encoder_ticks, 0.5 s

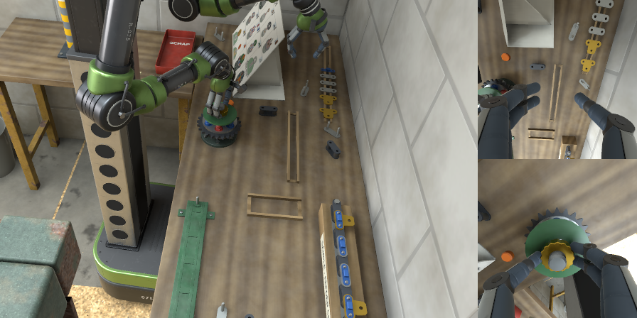R joints -55 -27 117 10 -51 164, 225 11 936, 0 0 -100, -38 -93 0, 41, tips 0 -30 145, 12 27 146, -12 28 146. L joints -12 -6 125 -10 -80 -166, 463 160 1083, 0 0 -100, 100 6 0, 52, tips 0 35 145, 12 -34 146, -12 -34 146. Torso joints 808. Base. Camera 341 -1113 1894, -2 69 -72, 99 12 8
1418,1737,3379,2160,1471,3914,41,0,-30,145,12,27,146,-12,28,146,1912,1982,3468,1934,1138,154,52,0,35,145,12,-34,146,-12,-34,146,808,0,0,2048

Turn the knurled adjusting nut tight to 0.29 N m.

1417,1735,3382,2156,1473,3920,50,0,-34,145,12,33,146,-12,34,146,1912,1982,3468,1934,1138,154,52,0,35,145,12,-34,146,-12,-34,146,808,0,0,2048
